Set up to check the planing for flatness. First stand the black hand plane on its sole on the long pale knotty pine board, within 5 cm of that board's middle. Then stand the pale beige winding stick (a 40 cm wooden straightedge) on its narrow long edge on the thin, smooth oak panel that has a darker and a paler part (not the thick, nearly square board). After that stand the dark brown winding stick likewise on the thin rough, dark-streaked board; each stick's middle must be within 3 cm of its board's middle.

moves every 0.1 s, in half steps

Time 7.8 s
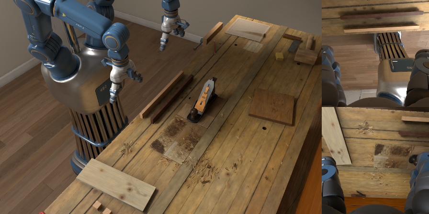C546 R460669441500600500556500583114t500428616i515570617m485570617e391591468 L506666517500600500444500417115t500572616i515429617m485429617e456589571

Li500501500m500501500
R505504503499496498500t500505500i500494500m500494500 L503506500497502497500t500495500i500506500m500506500
R512512508499488496500t500511500i500488500m500488500 L508516501492504494500t500488500i500512500m500512500
R527526516496472490500t500511500 L523536502482508489500t500488500i500512500m500512500
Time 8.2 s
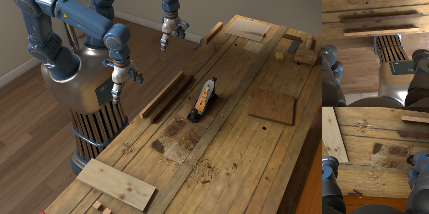C546 R462671442502600499551499586105t500435617i515563618m485563618e392592468 L508669517503600496442498419106t500565617i515437618m485437618e456589572

R544542526493456482500t500510499i500490499m500490499 L535556501473512481500t500489499i500511499m500511499
R561558534487444476500t500510499i500490499m500490499 L542570503466516474500t500490499i500511499m500511499
R571568539482434473500t500511500i500489500m500489500 L547578502464518468500t500489500i500511500m500511500
R577572542478430472500t500511500i500488500m500488500 L548582500463518466500t500488500i500512500m500512500
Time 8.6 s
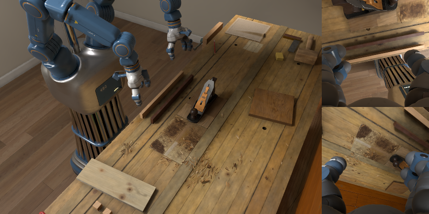C546 R476685449521597494508505600082t500446616i515551617m485551617e397594467 L517685517521593470431492428081t500553616i515449617m485449617e459590577

R577574542475430471500t500512500i500488500m500488500 L545580500465516466500t500488500i500512500m500512500
R578574544472430474500t500511500i500488500m500488500 L547578502467514465500t500488500i500511500m500511500
R578572544468432475500t500512500i500488500m500488500 L547578502468514467500t500497500i500503500m500503500
R577572542462436475500t500503500i500498500m500498500 L546576505468512467500t500489498i500509499m500509499
